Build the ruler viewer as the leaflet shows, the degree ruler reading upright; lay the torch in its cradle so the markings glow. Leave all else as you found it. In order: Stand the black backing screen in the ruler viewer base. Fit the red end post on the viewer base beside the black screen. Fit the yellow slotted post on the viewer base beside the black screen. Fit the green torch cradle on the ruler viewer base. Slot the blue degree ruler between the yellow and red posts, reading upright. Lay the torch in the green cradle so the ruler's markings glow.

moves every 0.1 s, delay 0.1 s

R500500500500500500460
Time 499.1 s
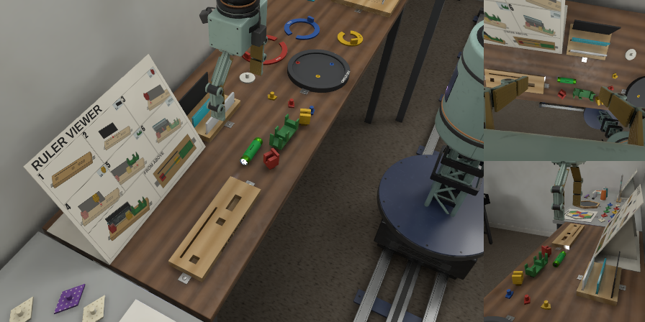C549 R497699476500600500548500588176e585541505

R497501503500498500460
R493503509500494500460
R486506519500486500460
R480509528500476500460
R476511532500468500460
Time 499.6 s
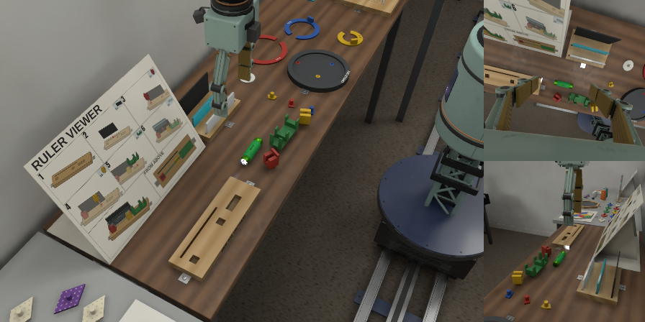C549 R491701484500600500528500596120e581544509

R476511532500465500460
R477510530500465501460
R478510529500464501460
R479511529501464501460
R478510529501464501461
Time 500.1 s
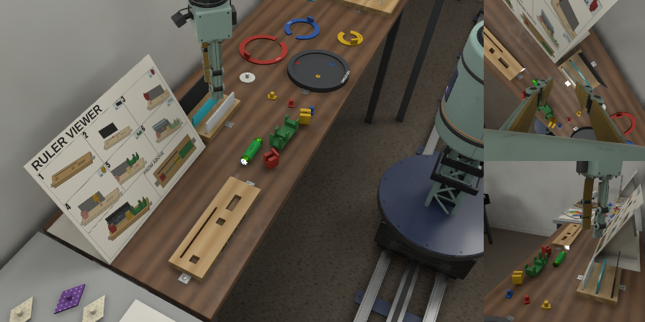C549 R479707500501600500462501592048e571552518

R478511529500464501500
R477513530500465501500
R478514530500468502500
R481513526501475502500
R486512520501483502500
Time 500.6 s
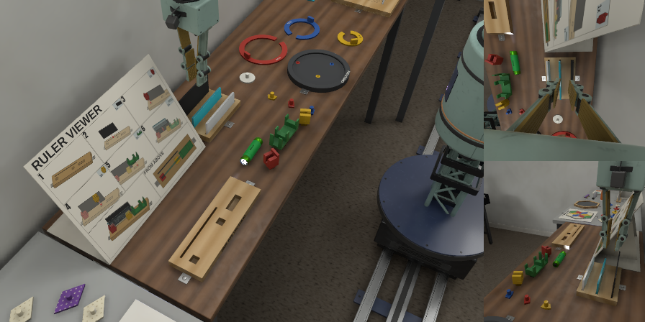C549 R468713514501600499418502557024e563560525

R490511512
R495509507501499501500
hold
hold
hold
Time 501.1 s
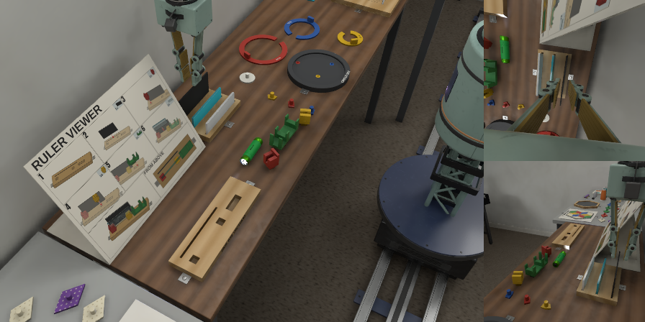C549 R464718519501600500412501548024e559565528

hold
R501508500
R502515500
R502523500
R501525500
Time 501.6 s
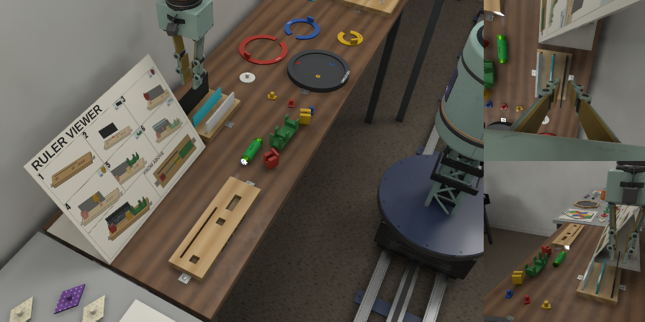C549 R465723519500600500412500548024e558567527

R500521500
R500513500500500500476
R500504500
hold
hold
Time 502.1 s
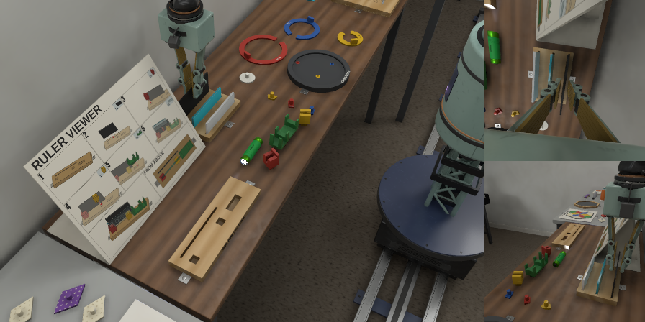C549 R465730519500600500412500548005e555570527

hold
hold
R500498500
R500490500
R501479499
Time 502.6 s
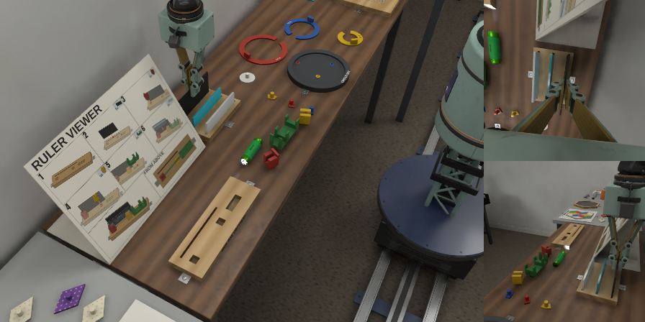C549 R464728519500600500412500548002e556569527

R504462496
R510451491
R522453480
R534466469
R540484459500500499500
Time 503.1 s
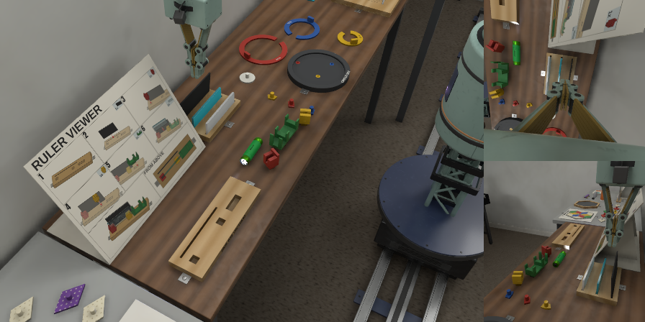C549 R473707511499600500412499548000e569553524

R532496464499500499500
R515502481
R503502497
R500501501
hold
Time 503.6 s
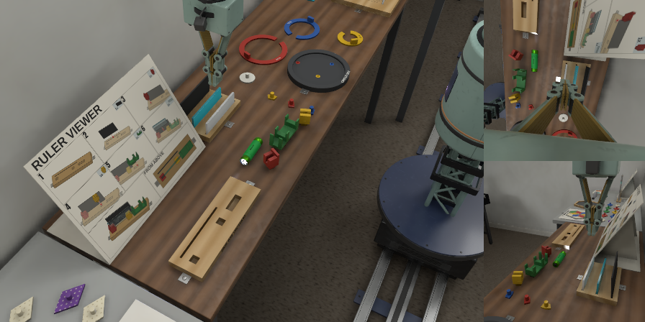C549 R482706502499600500412499548000e574548519

R500500500500500500536
R496503505
R489505511
R477512522
R469516531500500499500
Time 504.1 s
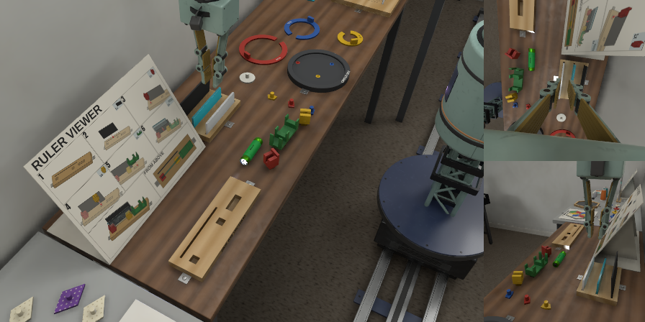C549 R477708506499600500412499548035e570552521

R468519533
R472519527
R482515517
R490512510
R497507504
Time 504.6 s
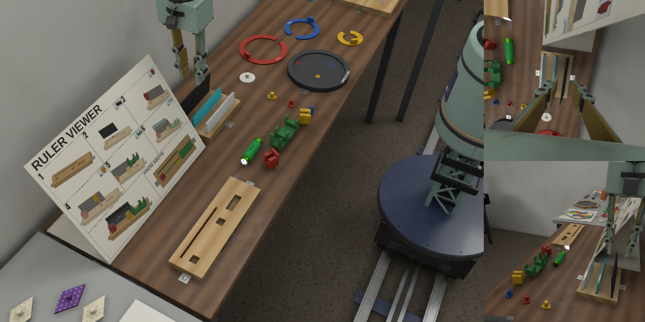C549 R465716518501600499412502548036e560563527

hold
hold
hold
R501507501
R501515502
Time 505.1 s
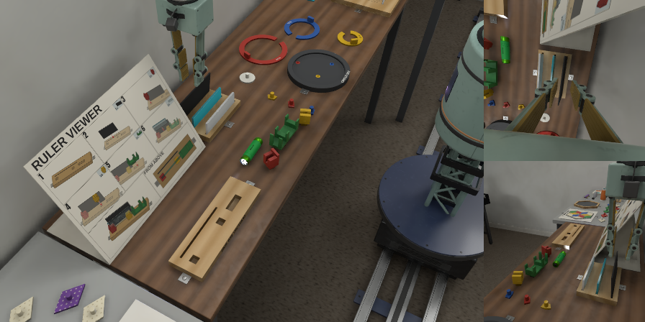C549 R464717518500600500412500548036e560564528

R501524501
R500526500
R500521500
R500513500500500500464
R500504500
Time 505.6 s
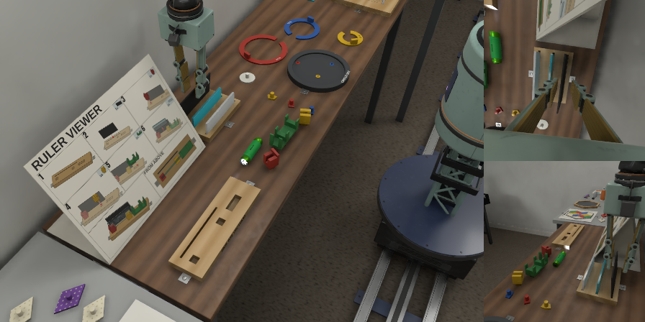C549 R465729519500600500412501548036e555570528

hold
hold
R500500500
hold
hold
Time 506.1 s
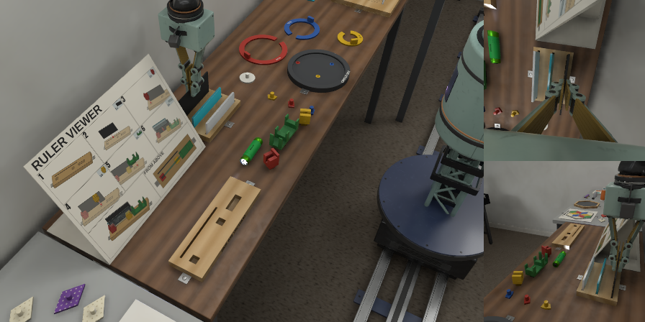C549 R465729519500600500412500548002e555570528

hold
R500499500
R500491500
R501480499
R505463495
R512454489
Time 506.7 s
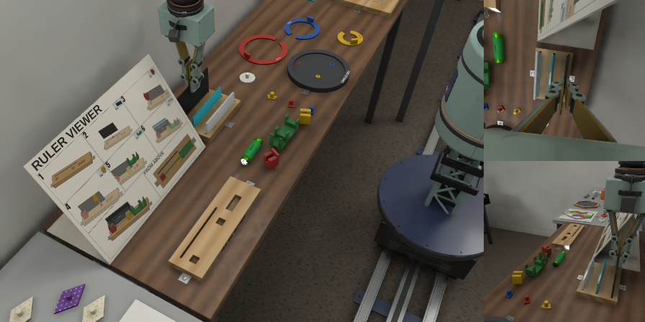C549 R465721518499600500412500548002e559565528

R527459477
R537474465
R540489456500499499500
R537498450
R526503444498500498500
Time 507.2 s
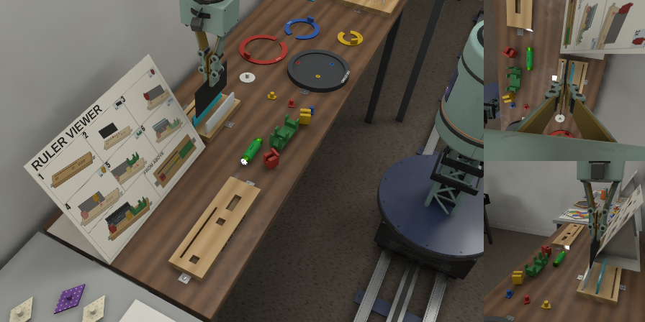C549 R483708499498600500412498548002e574549517

R515504439
R505504437498500499500
R498505435498500500500
R493503436
R490504436497500501500
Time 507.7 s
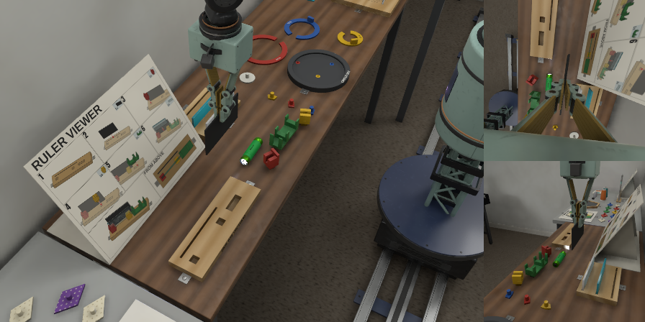C549 R487710469499600499412499548002e576551502

R487504436
R486504437497500501500
R484504437497500501500
R484506438497500502500
R485509439
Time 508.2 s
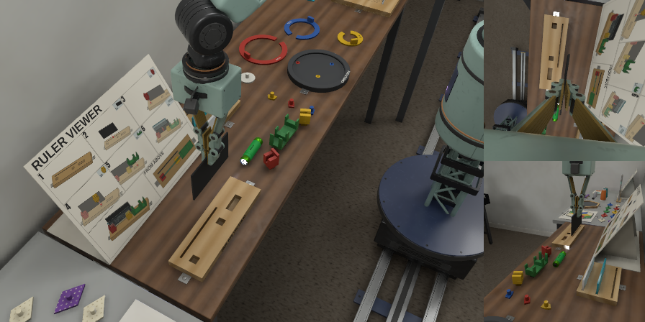C549 R480711435499600497412500548002e572564484

R486512443497500502500
R488517453
R491520465
R495519481
R498515494
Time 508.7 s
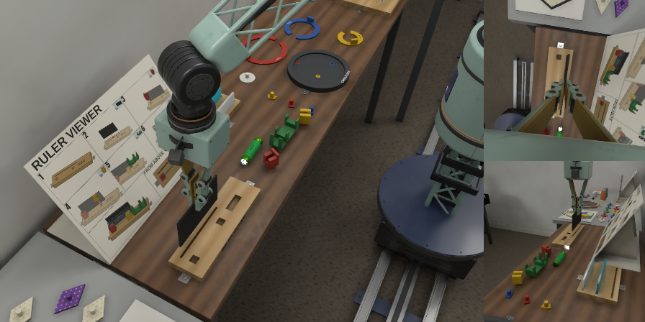C549 R475719410498600496412500548002e568581468

R499508500
hold
hold
hold
R500504501
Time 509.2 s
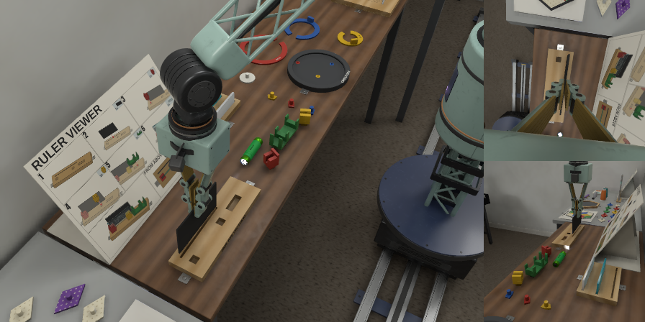C549 R475722410497600495412500548002e567583468

R500507501500499500500
R500509501
R501507501
R501506501
R501504502
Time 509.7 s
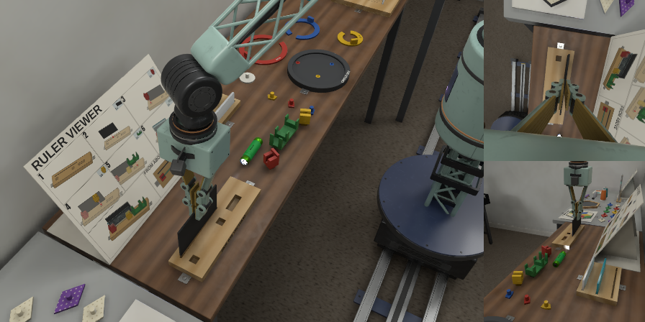C549 R475725410497600494412500548002e567584467

R500504501501500500500
R499505499502500499500
R499507497503500498500
R499509497503500498500
R499507498
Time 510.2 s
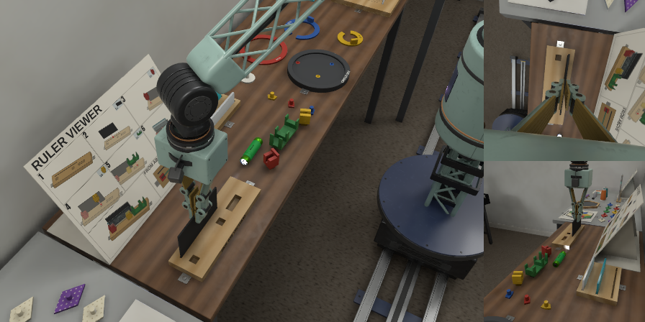C549 R475729410500600499412500548002e565590465

R499506499501500500500
hold
R500502500
hold
hold
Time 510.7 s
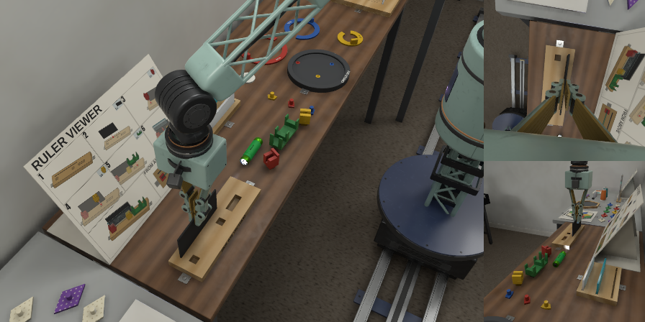C549 R474730409500600500412500548002e564591464

R500502500500500500510
hold
hold
hold
hold
hold
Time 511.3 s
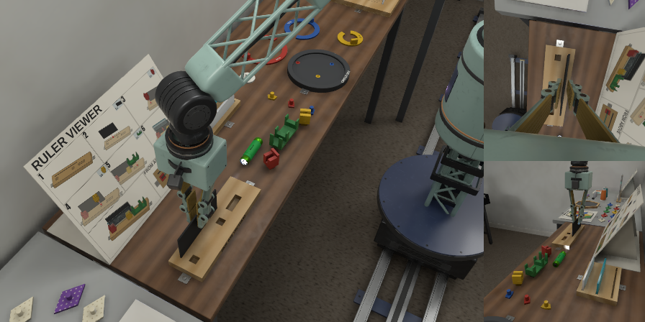C549 R475730409500600500412500548016e564591464

R500498500
R500492500
R500484500
R503478503
R507478509500499500500
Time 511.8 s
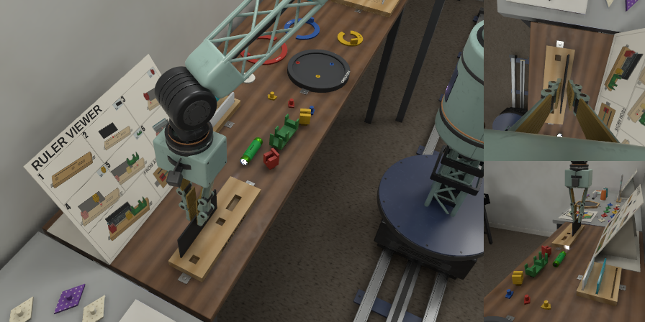C549 R475726410500600500412500548016e566587465

R517483521500492500500
R528490533500484499531
R535496541500477499500
R538499544501473499500
R539502545501470499500
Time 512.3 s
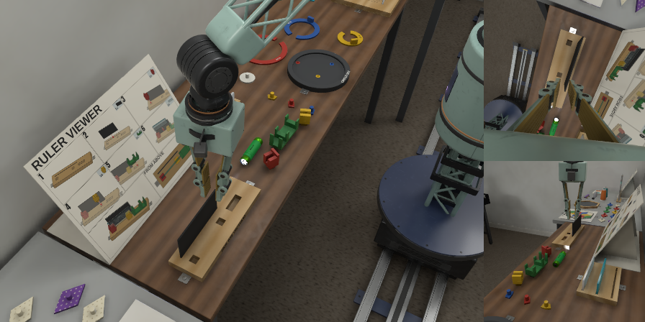C549 R487720425499600499403499523037e574566475

R538503545501469498500
R538505546502469498500
R538505545502470498500
R536506543502473498500
R532507539502477498500
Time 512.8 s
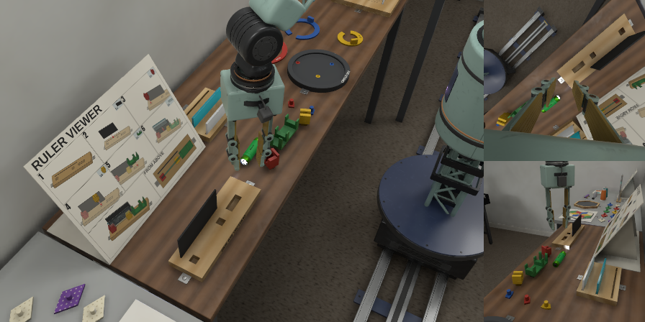C549 R506722448498600498404498472047e581553486

R527509532502483498500
R521509525502488498500
R513509515
R506508508501498499500
R502505504501500499500
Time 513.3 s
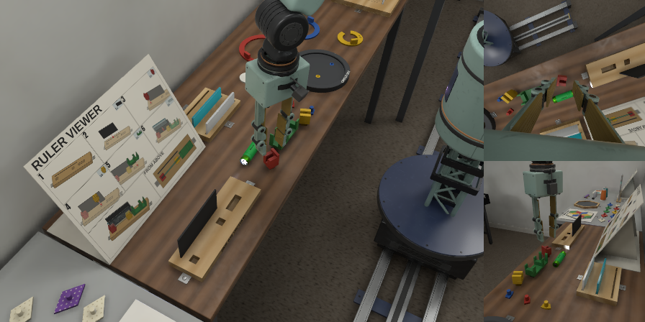C549 R519726464499600499416499446047e584547493

R501502501
hold
hold
R500508500
R501518501
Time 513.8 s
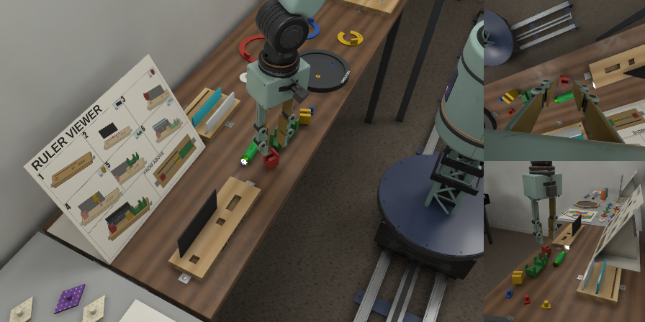C549 R519727464500600500416500446047e583548492

R501527500
R500529500
R500524500
R499515500500500500460
R500505500500500500460
